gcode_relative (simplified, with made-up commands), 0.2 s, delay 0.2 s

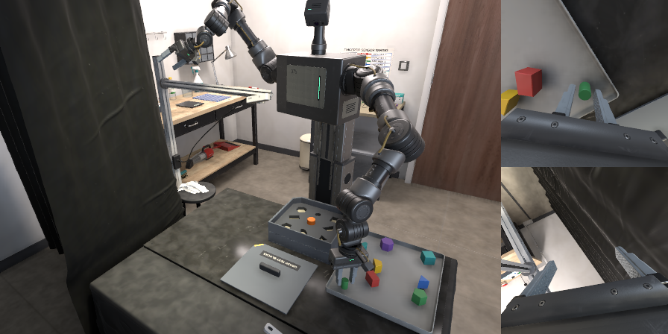R 528 -471 657, 60 -62 -50, 80 44 41, 110. L 497 495 36, 0 0 -100, 83 -56 0, 34. Base. Camera 1201 874 815, -58 -69 -43, -75 66 -4

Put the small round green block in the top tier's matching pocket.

T2 G91 G1 X0.0 Y0.0 Z0.0 A0.0 B0.0 C0.0 S2.2
